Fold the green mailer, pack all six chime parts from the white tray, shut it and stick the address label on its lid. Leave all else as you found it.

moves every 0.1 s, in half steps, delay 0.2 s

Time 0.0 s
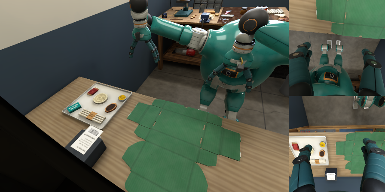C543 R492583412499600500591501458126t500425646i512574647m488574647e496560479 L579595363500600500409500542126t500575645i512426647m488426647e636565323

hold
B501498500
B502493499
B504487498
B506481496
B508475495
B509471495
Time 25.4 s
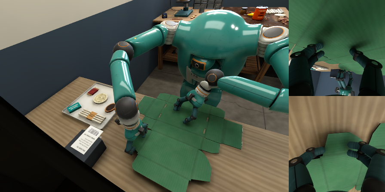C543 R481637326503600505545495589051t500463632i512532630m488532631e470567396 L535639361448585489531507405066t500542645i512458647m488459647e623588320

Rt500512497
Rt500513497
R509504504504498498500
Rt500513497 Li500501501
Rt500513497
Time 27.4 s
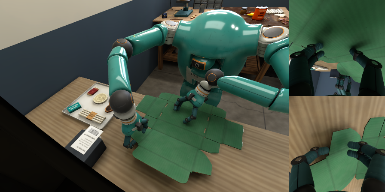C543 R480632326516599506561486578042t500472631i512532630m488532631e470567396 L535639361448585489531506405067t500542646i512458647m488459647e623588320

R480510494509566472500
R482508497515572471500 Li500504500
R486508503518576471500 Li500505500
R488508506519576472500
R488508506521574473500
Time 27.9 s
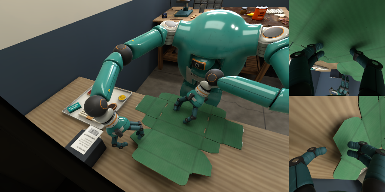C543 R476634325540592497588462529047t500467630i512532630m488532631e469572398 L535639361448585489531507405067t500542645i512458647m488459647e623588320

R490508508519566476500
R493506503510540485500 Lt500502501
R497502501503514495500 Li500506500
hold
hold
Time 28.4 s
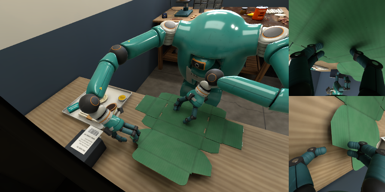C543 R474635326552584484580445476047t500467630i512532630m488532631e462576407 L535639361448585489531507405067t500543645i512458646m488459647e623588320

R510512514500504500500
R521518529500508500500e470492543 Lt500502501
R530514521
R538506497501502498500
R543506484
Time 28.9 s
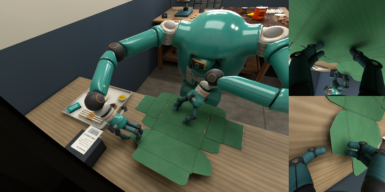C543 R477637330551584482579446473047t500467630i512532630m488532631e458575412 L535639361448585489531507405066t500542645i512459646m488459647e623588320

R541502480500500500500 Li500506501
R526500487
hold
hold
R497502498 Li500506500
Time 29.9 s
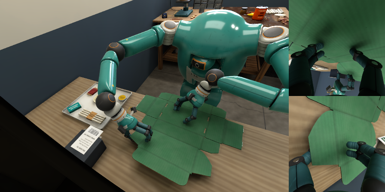C543 R487637327553581474579442480040t500470630i512528630m488528631e456576416 L535639361448585489531507405066t500542646i512459647m488459647e623588320

R501492506464492492500t500499500i500495500m500495500
R501492506464492492500t500498500i500495501m500495500 Li500505500
R503490507467492492500i500495501m500495500 Lt500501501
R500490507472492491500i500495500m500495500
R500488507475490490500i500495500m500495500
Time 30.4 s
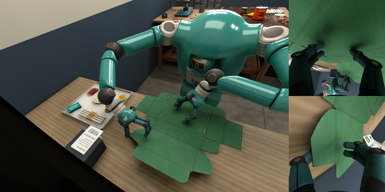C543 R488634329560567456576435505033t500471630i512522631m488522631e452580426 L535639361448585489531507405066t500542646i512459647m488459647e623588320

R500486510475488487500i500494500m500495500
R500484510476486486500i500495500m500495500
R500484510476484486500i500495500m500495500
R499484509475484487500i500494500m500495500
R497486508473482486500t500495501i500495500m500495500 Li500505499
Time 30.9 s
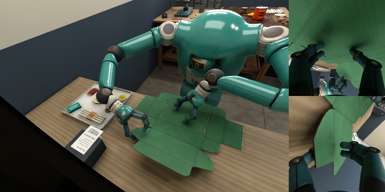C543 R489629331572548449567431529027t500470630i512514631m488515631e451587434 L535639361448585489531507405066t500542646i512459647m488459647e623588320

R495486507474480485500i500494500m500495500 Lt500502500
R498486510475480487500i500494500m500495500
R505476521466478496500t500499501m500495500
R512466532458478505500t500502501i500499499m500499499
R517460539453482511500t500510498i500496496m500495496 Li500504501
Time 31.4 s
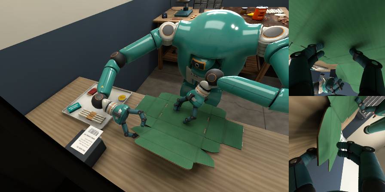C543 R489624335585526454551436558025t500465631i512507631m488508631e453597434 L535639361448585488532506405065t500542645i512460646m488459647e623588321

R519462543454486514500t500518494i500491493m500491493
R524464546455490520500t500523490i500487491m500488491 Li500503501
R526468550455496522500t500517492i500490493m500491494 Lt500502501
R530474555458500522500t500517491i500488496m500487496
R531478560464500521500e490474578
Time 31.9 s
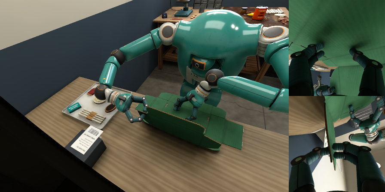C543 R495612348587520456548480585000t500480627i512497624m488498624e450597448 L535639361448585489531507405065t500542645i512460646m488459647e623588320

R534484563467500519500t500516491
R536490564471500517500t500519488i500490494m500488493 Li500502501
R538498565475500512500
R538504565479500510500t500520486m500488491 Lt500503501
R539510566483498510500m500487490
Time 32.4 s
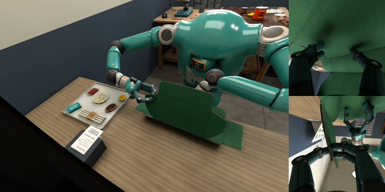C543 R504608365583520448549517585000t500480630i512494627m488497628e450591469 L535639361448585489531507405065t500542645i512460646m488459647e623588320

R534512556490498508500 Li500501501
R503504502507498497500
R472496446525498485500t500520486i500492493m500484488
R455502418538500480500 Li500500501
R454510412546500476500 Li500499501
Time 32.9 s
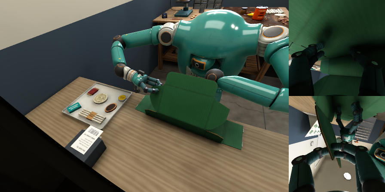C543 R508607372583519447547526584000t500480630i512494627m488499629e451588478 L535639361448585489531507405065t500542646i512461647m488459647e623588320

R454516412550498474500
R458518420549498475500
R475514449533500484500
Li500499501
hold
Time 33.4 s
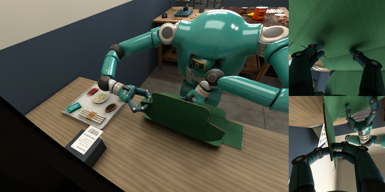C543 R496608351587520455548483586000t500480629i512495627m488496628e449593453 L535639361448585489531507405065t500542646i512460647m488459647e623588320

Li500498501
R501508496t500514492i500493495m500491493 Li500498500
R500510493507502497500t500505498i500497499m500497498
R501514491508504498500t500499500i500501500m500501500 Li500498500
R500518490508506498500t500498500i500502500m500502500 Li500498500
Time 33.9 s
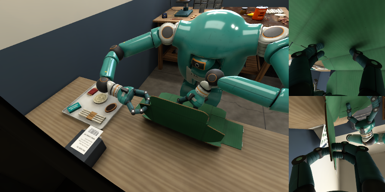C543 R496609350587520455548480585000t500480629i512495627m488496627e449593450 L535639361448585489531507405065t500541646i512460647m488459647e624588320

R500518490509506497500t500497499i500504500m500504500
R498516489511506498500t500496499i500505500m500504500
R496512488508506498500t500491501i500519502m500519502 Li500498501
R497510491507506500500t500484502i500524503m500528503 Lt500504500
R497512491507506500500t500479508i500526503 L499516497
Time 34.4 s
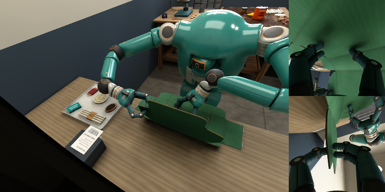C543 R496612348585523453552474581006t500476629i512499627m488500627e449593450 L535639361448585488532506405065t500541646i512459646m488459647e623588320

R497510491507506500500t500489508i500521502m500520502 L501500498
R497510491507506500500t500497506 L503484499t500504501i500497501e501480496
R498510492507506500500t500504502 L508480513503502499500i500499500
R500510493507506500500m500503500 L517486529500504500500t500499500i500501500
R498508492506506499500i500502500 L524494536500506500500t500497500e499518504
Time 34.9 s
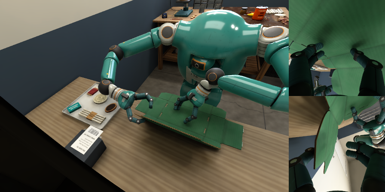C543 R495615345582526449557469576054t500459637i512530631m488530631e449592449 L535637361449585490531507405069t500545646i512457647m488459647e623586320

R497508493504506501500 L524500536500506500500e503536507
R498508496504504501500t500502498 L517510529500504500500e502540508
Rt500503495 L511518520e503538509
Rt500505494 L506524509e509542511
L502526501e510536510
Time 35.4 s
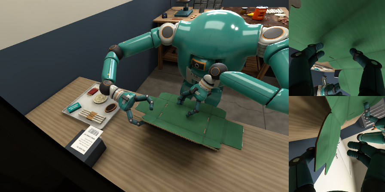C543 R494617344580528447560465572052t500463635i512532631m488532631e449592449 L541638370448585492527507404066t500542646i512458647m488459647e624594322

Rt500502497 L500520500
Rt500501498 Li500501500
Rt500501498 Li500501500
hold
R503504499
R511526505507506505500
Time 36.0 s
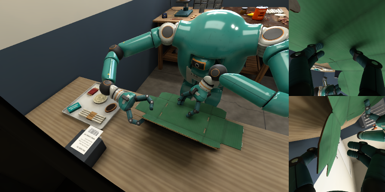C543 R495617344580528447560465572048t500466630i512532631m488532631e449592449 L541639371448585491527507404066t500542645i512459646m488459647e624597323

R522552510513512509500t500500501
R524560514515514510500t500500501
R525560517515512510500t500500501
R527556524509508511500t500500499
R530548531501502513500t500500499
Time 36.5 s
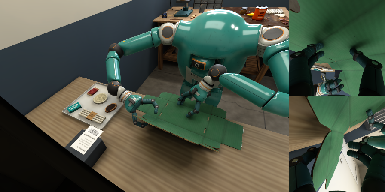C543 R500629347573540444569463562048t500467630i512532631m488532631e449590452 L541639371448585491528506404066t500542645i512458646m488459647e624598323

R528532537493490510500
R525512542486480510500 Li500502501
R521490546478468511500t500501500
R517476549471460514500
R521482554473466518500 Lt500499500
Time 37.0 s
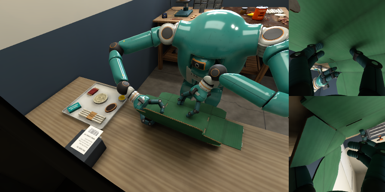C543 R507636356573543447566474571049t500465630i512532631m488532631e449591456 L541639371448585491527506404066t500542645i512458646m488459647e624598323

R526496557478478521500t500503499
R529510559490490522500t500504499
R527518555499496519500t500505499
R517514536503498509500t500506498
R509510516503500502500t500508498
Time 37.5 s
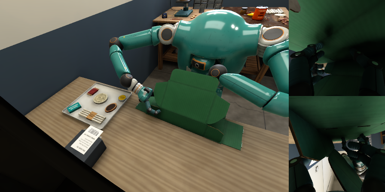C543 R513634371576548456551500586052t500463630i512532631m488532631e448586464 L541639371447585491527507404066t500542645i512458647m488459647e624597323

R505506506t500510498
Rt500510497 Lt500501501i500503501
Rt500511497
Rt500512497 Lt500502501i500504500
R504506505
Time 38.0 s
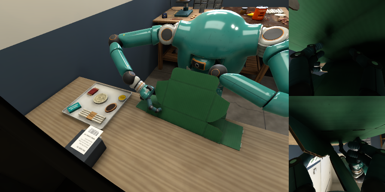C543 R514635374574551456550502586052t500462631i512532631m488532631e448583467 L541639371448585492527507404065t500541645i512458647m488459647e624597323

R505506506t500511498
R507508507t500511498 Lt500503501
R506508509 Li500505501
R506508509 Lt500504502
Rt500509499
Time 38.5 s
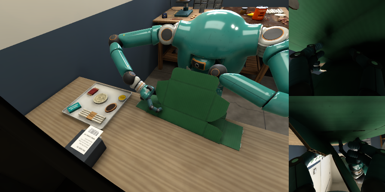C543 R515636374574551456550502586048t500467631i512532631m488532631e448583467 L541639371448585491527507404065t500540645i512458646m488459647e624597323

Lt500504501i500506500
Lt500505501
hold
R505506503t500507498
R505508506t500506498 Lt500505500
R507510507 Lt500506500
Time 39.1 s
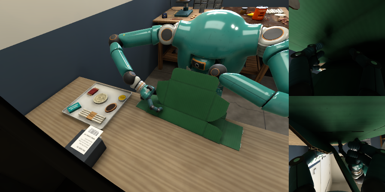C543 R515636375574551456550502586046t500468632i512532631m488532631e448583467 L541639371448585491527506404065t500541646i512459647m488459647e624598323

R507510507
R507512507t500506499
Rt500506499
R505510506
Rt500506499
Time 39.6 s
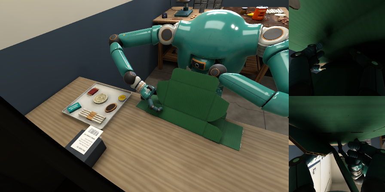C543 R515636375574551455550502586047t500467631i512532631m488532631e448583468 L541639371448585491527507404065t500542645i512459646m488459647e624598323

Rt500506499
R497502491503500495500 Lt500506501
R479484456501500488500
R457474432499500484500t500504499
R442480428501500484500t500499500
R434480454505500486500t500496499 L502506494502502497500
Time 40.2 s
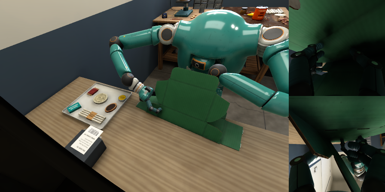C543 R512634370576547456550500587043t500472631i512532631m488532631e448586466 L541639371447585491527507404065t500542645i512459646m488459647e624598323

R427466496503500495500t500495499 L506480495499506494500
R421456533506500509500 L512458486488520489500i500503500
R424462557512500525500 L518456474470544479500t500498500i500498500
R446474564515502537500 L522468464461558473500t500496499i500496500e493410483
R484480562517504546500 L521480459461560473500t500495499e499420487
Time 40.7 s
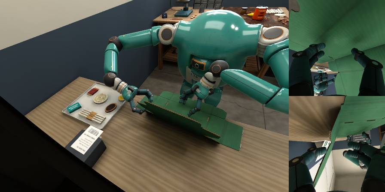C543 R493625367577548458550495587047t500467630i512532631m488532631e448585464 L543634369452587491515498401069t500547646i512463647m488459647e623592321

R513482558516506550500 L519488462463562472500e496436495
R522482556515506552500 L519492469466564472500e494448498
R522484556515504552500 L517494473464570471500e490452500
R523484558518504551500 L514496473464582468500e488452504
R517488546515506542500 L512496476467582467500
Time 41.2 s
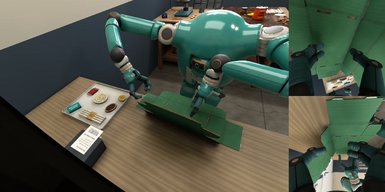C543 R490620384545582465554506584048t500467629i512532631m488532631e451554475 L549629359469593481453468418066t500542645i512460647m488459647e622572319

R505494521507504522500 L510498482473566472500
L508500488479554478500
L505498489482552480500
L508498488479558478500
L510500485473568472500e488472504
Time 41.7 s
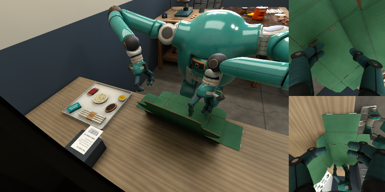C543 R492618391522593471554513583048t500467629i512532631m488532631e454547477 L552628354479594473406473479066t500542645i512460647m488459647e619562319

L511500484471578468500e484466509
L511500484472582466500e490468508
L509498487477566474500e494476505
L505500493487534486500
hold
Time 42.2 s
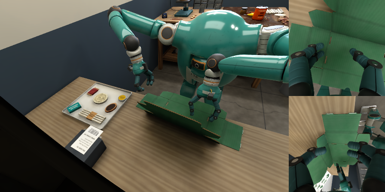C543 R493618391523593471554513583048t500467629i512532631m488532631e454547477 L555628349483591462410501543066t500542645i512460647m488459647e617555321

hold
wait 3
R502500501
hold
hold
hold
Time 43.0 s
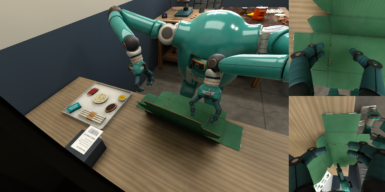C543 R493618392523593471554513583048t500467629i512532631m488532631e454547477 L555628349483590461414505550066t500542645i512460647m488459647e616554321

B497501499
B485502494
B470503487
B457504482
R504496508 B451505479
B452505480
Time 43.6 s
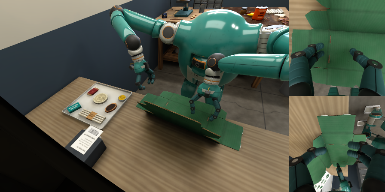C543 R495618398522593471555512582048t500467629i512532631m488532631e458547485 L556629354482591462415505552066t500542645i512460647m488459647e617554326

B461504484
B476503490
hold
hold
hold
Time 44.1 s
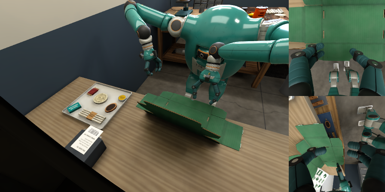C543 R506617425520593469560514578048t500467629i512532631m488532631e474547512 L564628377479590462418506557066t500542645i512460647m488459647e622554343

hold
hold
hold
hold
hold
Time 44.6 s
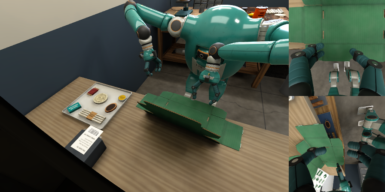C543 R505618423520593469561513579048t500467629i512532631m488532631e474547512 L564628376480590462418505557066t500542645i512460647m488459647e622554343

hold
R521504483507498505500e466568462 L488506479t500502500i500497500m500498500
R544510465512496508500e444620412 L472512459500498500500
R552512453512496511500e454612380 L466516447i500498500
R561512447511496520500e471594349 L462516439500498500500
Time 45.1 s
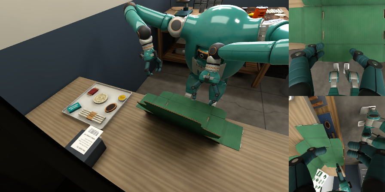C543 R507618422519594471560512579048t500467629i512532631m488532631e471553509 L563628374479590462418505557066t500542645i512459647m488459647e623554343

R572512442507498525500 L458516434500496500500
R575516440503498527500 L455518432
R575526445501498527500 L460524435500498500500
R571540457493500527500 L471524453
R569558467486502524500e554534387 L483528476
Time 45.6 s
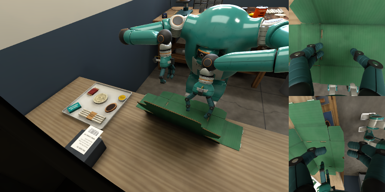C543 R526623406500598479555517582048t500467629i512532631m488532631e469581458 L550634355482591462417506555069t500544645i512457647m488457647e623559342

R569566475481502524500e559512395 L491532492499500502500
R562562477481500524500e564496401 L499532497
R538538487488500514500e544494440 L503522499
L503522499
R498502499500500500500
